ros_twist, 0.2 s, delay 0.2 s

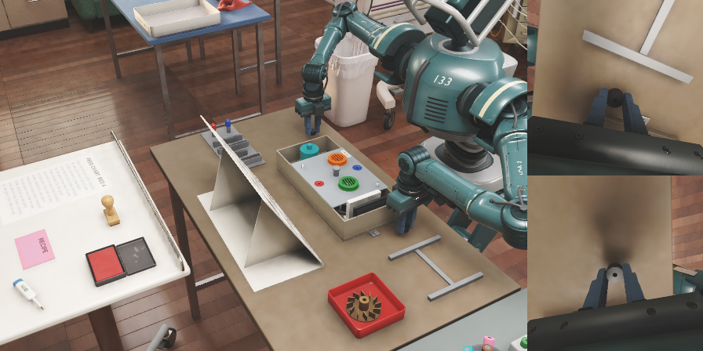R 255 -361 32, 1 0 -100, -100 -1 -1, 24. L 277 173 28, 0 0 -100, 99 17 0, 24. Base. Camera 1047 1027 1008, -32 -74 -59, -90 43 -4

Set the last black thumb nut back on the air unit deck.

right_twist: {linear: {x: 0.198, y: 0.166, z: 0.096}, angular: {x: 0.00, y: 0.00, z: 2.23}}
right_gripper: {position: 0.000}
left_twist: {linear: {x: 0.003, y: -0.092, z: 0.147}, angular: {x: 0.01, y: -0.01, z: 2.08}}
left_gripper: {position: 0.000}
cmd_vel: {linear: {x: 0.000, y: 0.000}, angular: {z: 0.00}}
